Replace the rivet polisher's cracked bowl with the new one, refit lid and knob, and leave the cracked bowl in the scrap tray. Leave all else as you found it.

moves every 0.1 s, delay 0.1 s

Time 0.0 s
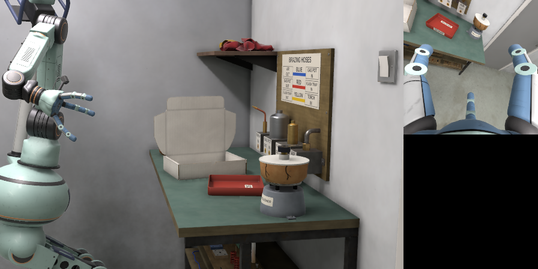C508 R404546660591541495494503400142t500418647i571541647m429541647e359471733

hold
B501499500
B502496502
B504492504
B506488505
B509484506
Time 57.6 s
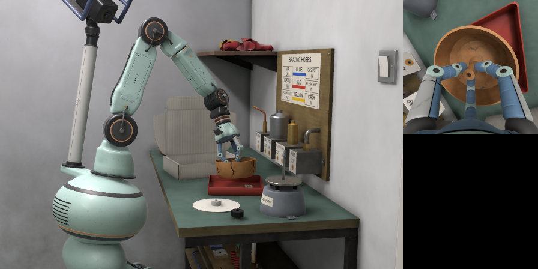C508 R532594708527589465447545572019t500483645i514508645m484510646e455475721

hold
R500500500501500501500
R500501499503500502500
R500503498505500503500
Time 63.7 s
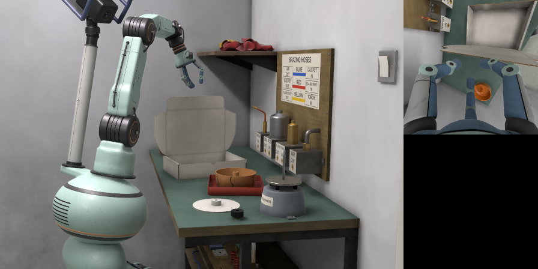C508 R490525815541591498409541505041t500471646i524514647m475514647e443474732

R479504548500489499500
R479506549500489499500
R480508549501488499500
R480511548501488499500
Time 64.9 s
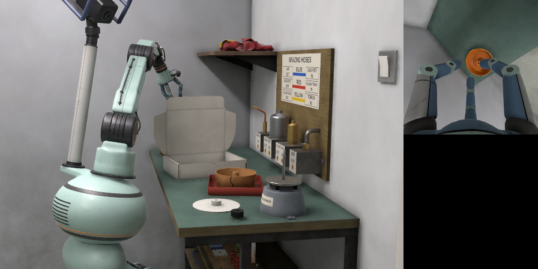C508 R467553873540590519419544462041t500471646i524514647m475514647e438500774

R493548522501493499500
R494550518501494500500
R496551513500496500500
R497550509500497500500
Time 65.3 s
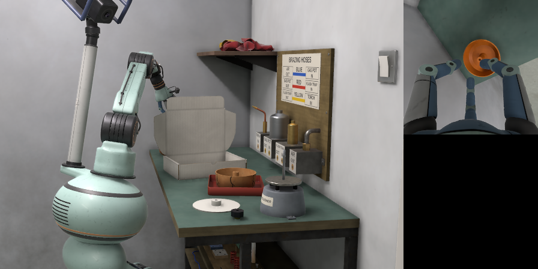C508 R465572880539590522422545455041t500471646i524514647m475514647e438508781

R498547506501498500500
R499537503501499500500
R500524502
R500513501
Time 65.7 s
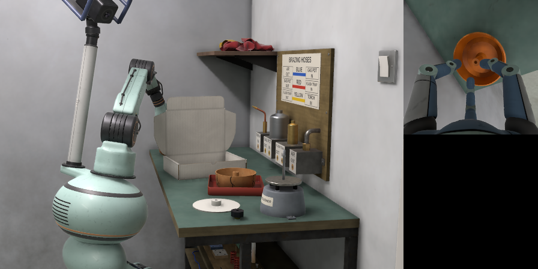C508 R464590883538589523424545454041t500471646i524514647m475514647e438513784

R500505500
hold
hold
R501503501
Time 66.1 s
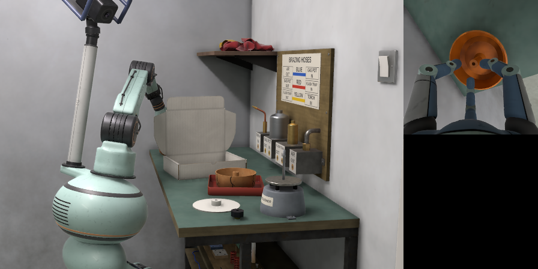C508 R464593883538589524424545454041t500471646i524514647m475514647e438513784

R502508503
R503516504
R503522504
R502524503
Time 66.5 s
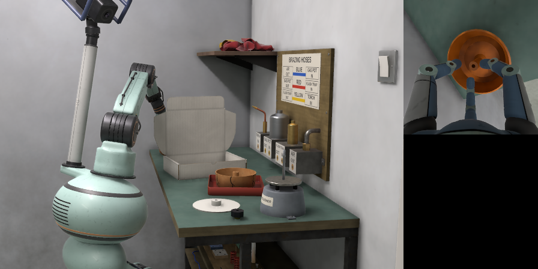C508 R465599884538589523424545454041t500471646i524514647m475514647e438517787

R501519502
R500515500
R500510500
R500505500
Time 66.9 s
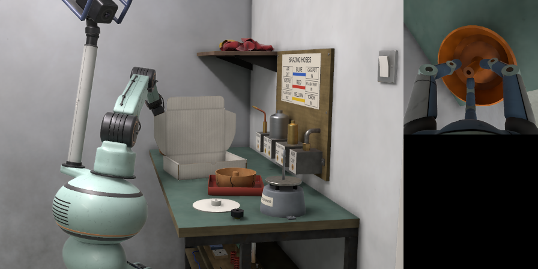C508 R465606885538589524424545454041t500471646i524514647m475514647e439520788

hold
hold
Rt500505500i495497500m506497500
Rt500511500i490494500m511494500
Rt500511500i490494500m511494500
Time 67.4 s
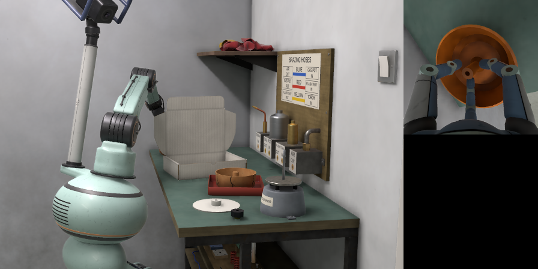C508 R465606885538589524424545454026t500479646i518511647m482510647e439520788

Rt500511500i489494500m511494500
Rt500500499i498499499m503498498
Rt500503497i495497496m507496495
Rt500504496i494497495m508496494
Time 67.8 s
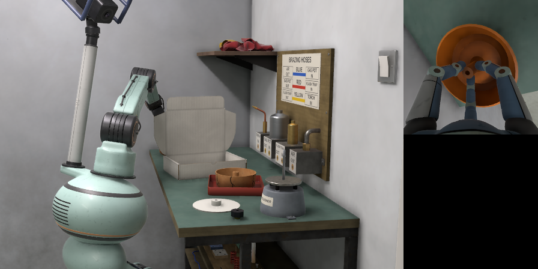C508 R465607885538589524424545454022t500480646i516509646m484509647e439520788

R500500500m507496496
hold
hold
R500493500
R500484500
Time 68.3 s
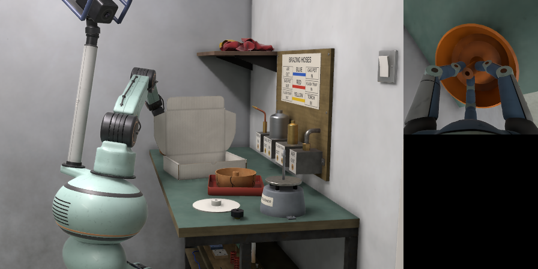C508 R466606885538589523424545454021t500481645i516509646m484509646e439520788

R500470499
R500457498t500503499
R502450495500501500500t500504499m507495496
R504446492500502500500t500505498i492496496m509494495
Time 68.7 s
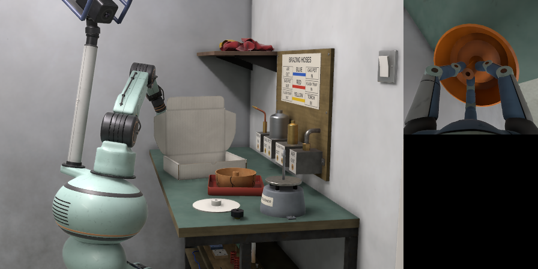C508 R466586883538589523423545454021t500481645i516509646m484509646e439513784

R506446490500503500500t500506498i491495496m510494495
R507445487499503500500
R508448484499504500500
R509449482500505500500
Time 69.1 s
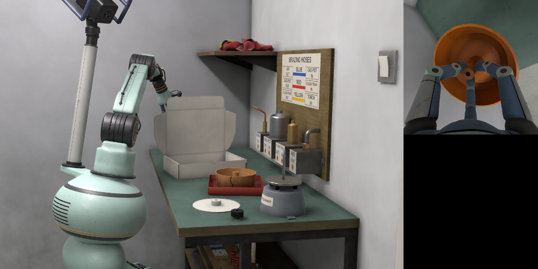C508 R469565878539589521421545458020t500482645i515509646m484509646e439504778

R511451478500505500500
R512451475500506500500
R513454471499506500500
R513457469499507500500
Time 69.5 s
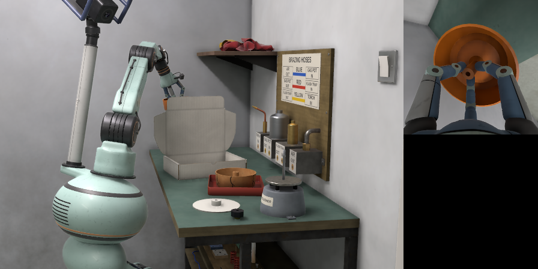C508 R474544867541590518418545465020t500482645i515509646m484509646e440495769

R514460466500507500500
R515463462500507500500
R516468458499508500500
R516473455499508500500
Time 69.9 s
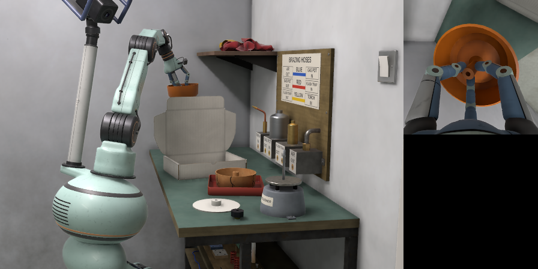C508 R482527848543590513414544475020t500482645i515509646m484509646e442486757

R515478454500508500500
R516482451500509500500
R517486450499509500500
R517489449499508500500
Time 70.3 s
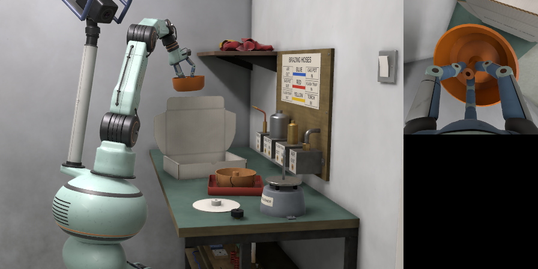C508 R489519826544590508411544487020t500482645i515509646m484509646e443477739

R517492449499508500500
R517494448499509500500
R518496450499509500500
R520498450499509500500
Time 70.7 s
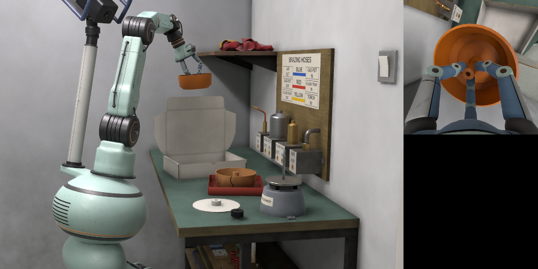C508 R497517803544590501410544498020t500482645i515509646m484509646e441471722

R522499450500510500500
R523498451500510500500
R526498452499511500500
R529497454499512500500
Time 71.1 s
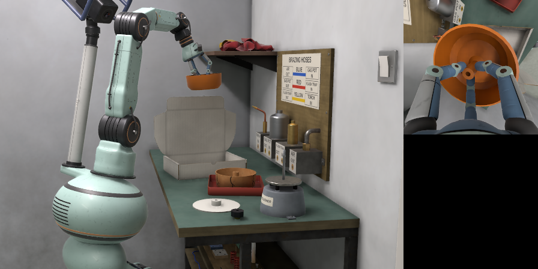C508 R506517784544590496411544510020t500482645i515509646m484509646e436469711

R533496457499512500500
R535496458499512500500
R535497459499511500500
R535498458500511499500
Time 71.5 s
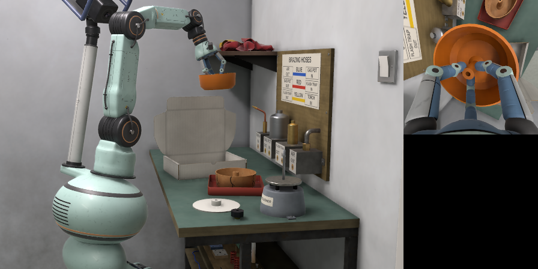C508 R521516765541590488414543526020t500482645i515509646m484509646e433469711

R533499456500510499500
R530500454499509499500
R528502452499508499500
R525504452499507500500
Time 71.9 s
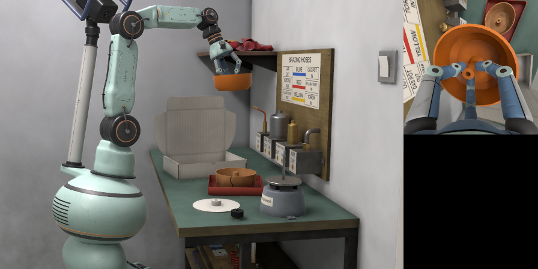C508 R534516744540590482418543538020t500482645i515509646m484509646e432469713

R523505451499506500500
R521506450499505499500
R520507449499505499500
R518508449500505499500
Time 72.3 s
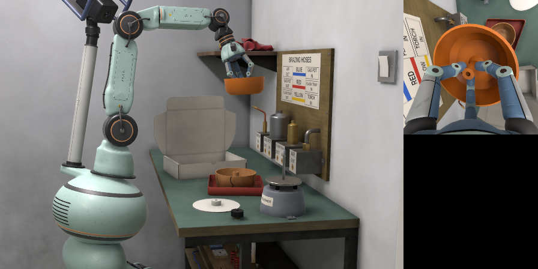C508 R544520719538590479422543545020t500482645i515509646m484509646e434469716

R518508449500504500500
R517508448499504500500
R517510449499504499500
R516511450499504499500
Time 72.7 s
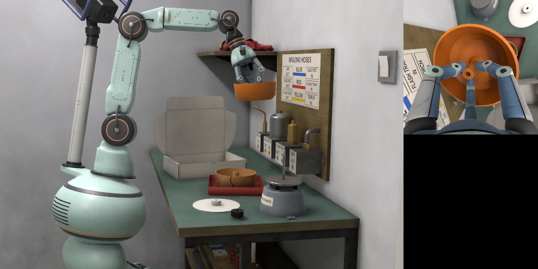C508 R551524696536590477425543550020t500482645i515509646m484509646e440470717

R515511449499504500500
R515512448499504500500
R515514449499503499500
R514515449499503500500
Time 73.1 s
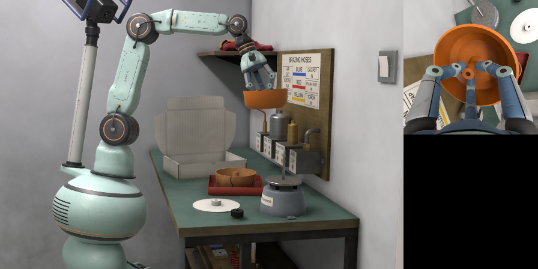C508 R556529676535590475427543553020t500482645i515509646m484509646e450472714

R514516449499503500500
R513518450499503499500
R512521451499504499500
R511524454500503500500i491496495m509493495
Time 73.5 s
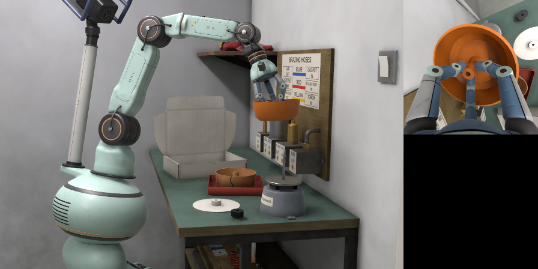C508 R562537654534590473430543557020t500482645i515509646m484509646e461475706

R510528461500502500500
R508529470499502500500
R504524482
R502516493
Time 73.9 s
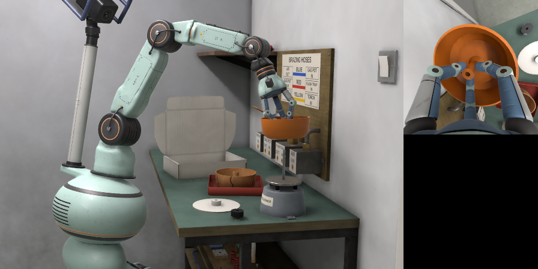C508 R565550640533590472431543558020t500482645i515509645m483508646e469479699

R500507498
hold
Ri493495496m510495495
R500500501
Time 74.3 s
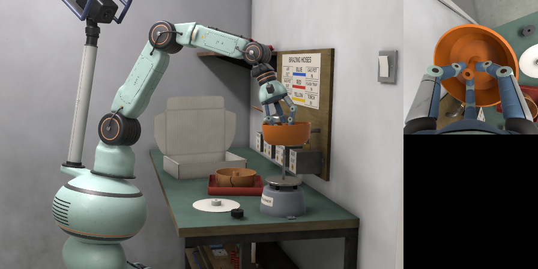C508 R565552639533590472431543558020t500482645i515509645m484508646e470480699

hold
R499503500502500501500
R498506499503501502500
R498510498503501502500
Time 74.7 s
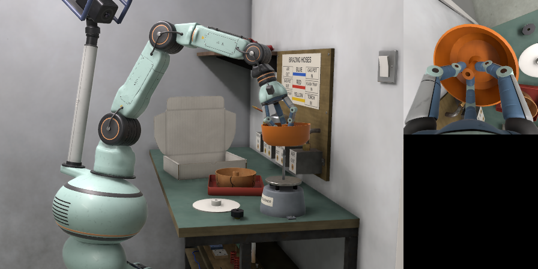C508 R565553639531591474431541560020t500482645i515509645m484509646e471480698

R498513499503500502500
R498512500502500502500
R499508500
R500504500
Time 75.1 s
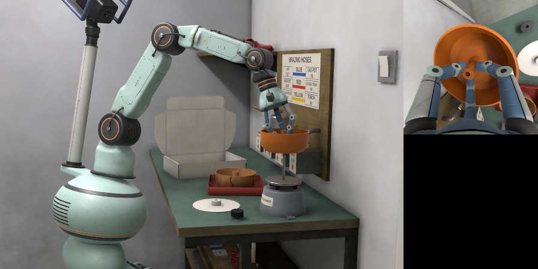C508 R564558639529593477430537561020t500482645i515509645m484509646e472481697

hold
hold
hold
R500504500
R500510500
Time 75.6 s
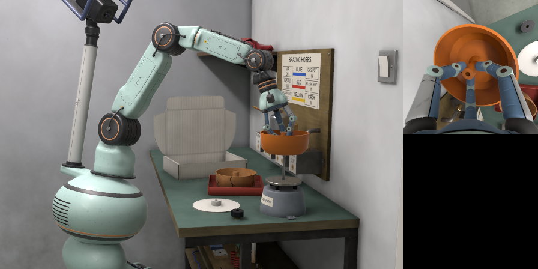C508 R564559639529593476430537561020t500482645i515509645m484509646e473481697

R500519500
R500526500
R500530500
R500531501
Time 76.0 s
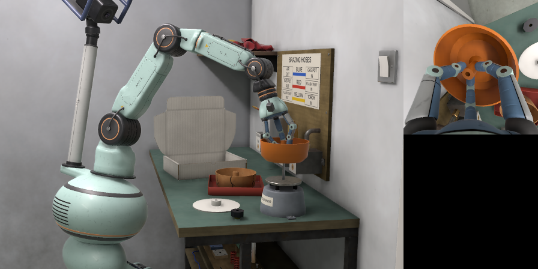C508 R564568639529593476430537561020t500482645i515509645m484509646e475483696

R500525501
R500519500
R499514500
R500510500
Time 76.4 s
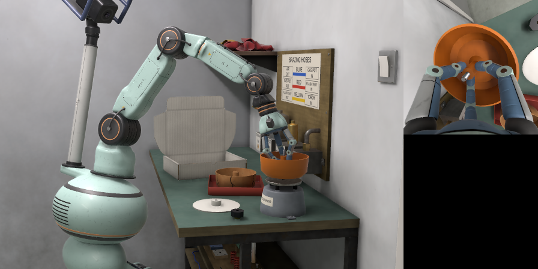C508 R564580639529593477430537561020t500482645i515509646m484509646e478485695

R500504500
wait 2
R500500500t500503499i496498498m505497498
Rt500500499i499500500m501500500
Rt500498500i502501500m498501500
Rt500496500i504502500m496502500
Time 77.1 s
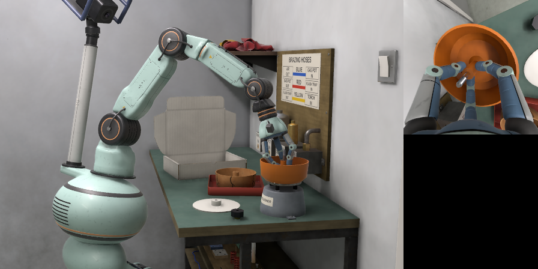C508 R564581639529593477430537561023t500480645i517509646m483509647e479485694

Rt500494501i505503500m494504500
Ri505503501
hold
hold
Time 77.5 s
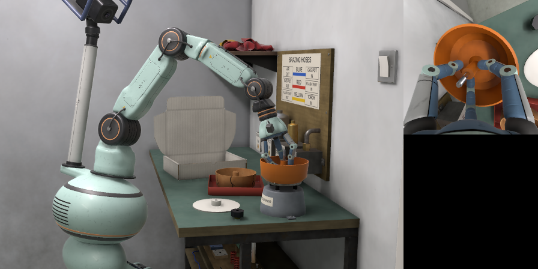C508 R564581639529593476430537561035t500474646i522512647m477513647e479485694

Rt500499500i501501500
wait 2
R500494500t500495500i504503500m496502500
R500486500
R499476500
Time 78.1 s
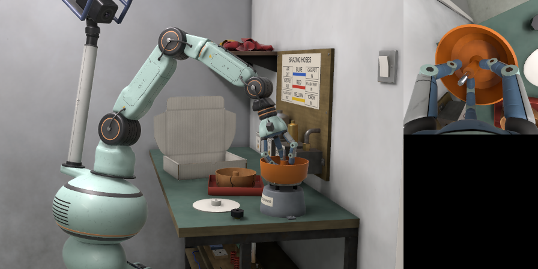C508 R564578639529593477430537561043t500470646i525515646m475515647e478485695

R499469500i502501500
R499470501
R497476501501501500500
R486486503504504502500
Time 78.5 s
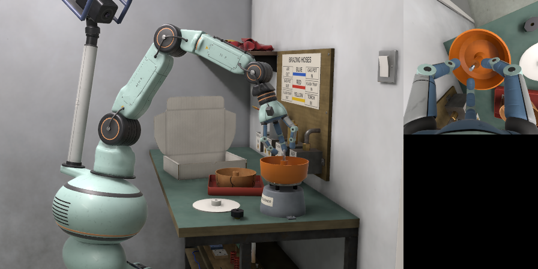C508 R563565639529593477431536562046t500469646i527516647m473515647e474482696

R475493506506507503500
R463500510507510504500
R455505512509512505500
R451509513510513506500
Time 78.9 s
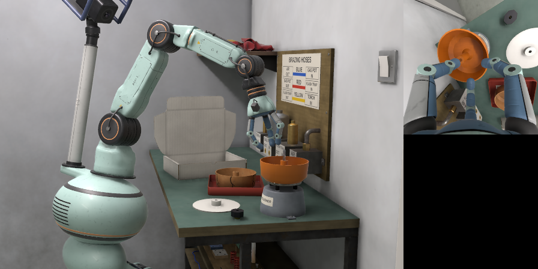C508 R546566644520597485440524576046t500469646i527516647m473515647e466478700

R451512512509513507500
R453517512508513507500
R455522512508513507500
R459529511507512507500
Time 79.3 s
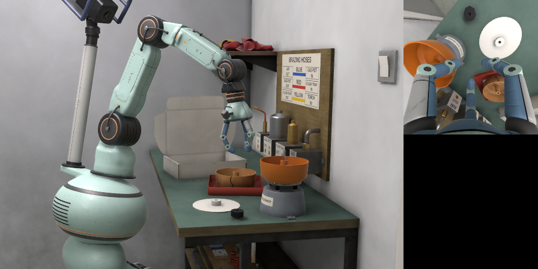C508 R525574650509599494455510589046t500469646i527516647m473515647e459474703

R464535509506510507500
R472541507505508505500
R480544505503506504500
R486545503502504503500
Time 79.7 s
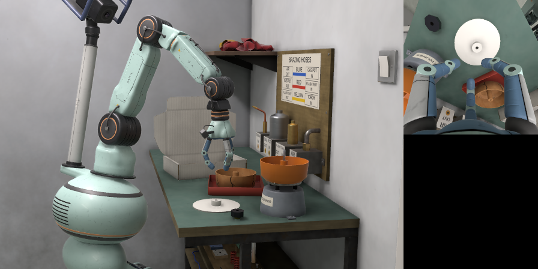C508 R514590653502600499464501593046t500469646i527516647m473515647e461475701

R493541502
R497530501
R499517500
R499508500500501500500
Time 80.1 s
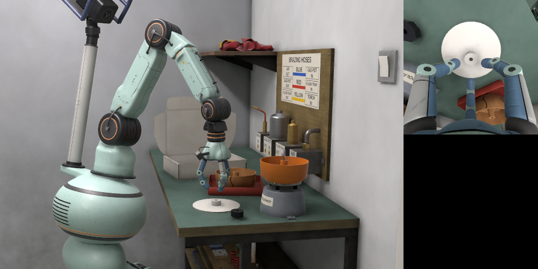C508 R512604653501600500466500594046t500469646i527516647m473515647e468479696

R500502500
hold
hold
R500505500
R500511499500500501500
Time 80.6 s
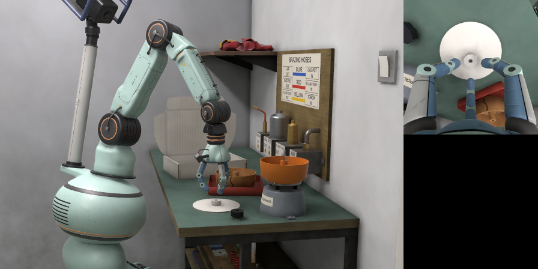C508 R512604653501600500466500594046t500469646i527516647m473515647e468479696

R499517499
R499519499
R500517500
R500513500
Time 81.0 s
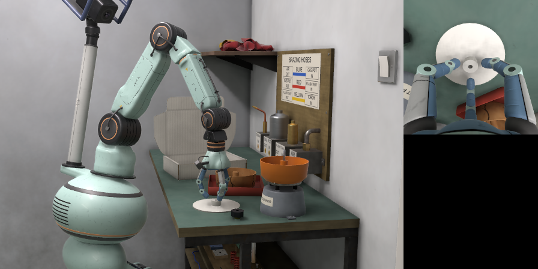C508 R511612653500600500466500594046t500469646i527516647m473515647e473482693

R500507500
hold
hold
Rt500505500i495497500m506497500
Rt500511500i490494500m511494500
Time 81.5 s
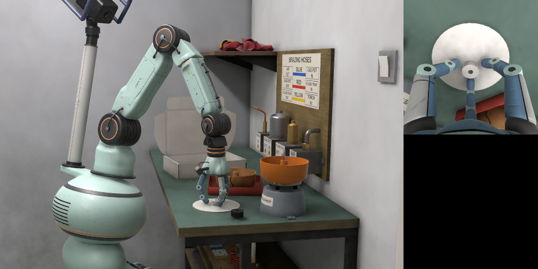C508 R512614653500600500466500594046t500469646i527516647m473515647e474483692

Rt500511500i490494500m511494500
Rt500508500i493496500m504498500
Rt500503498i495497497m506496496
Rt500508495i488493493m514492492
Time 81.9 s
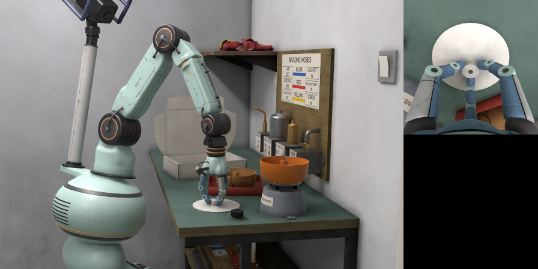C508 R512614653500600500466500594028t500478647i519511648m481511648e474483692

Rt500509495i486492492m515491492
Ri487493493
Rm513492493
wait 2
R500493500
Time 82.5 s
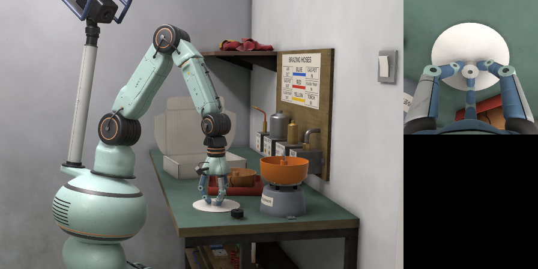C508 R512614653500600500466500594026t500478646i518510646m482510646e474483692

R500484500
R501470500500499500500
R503459500
R506451498500498500500t500511495i486492493m515491492
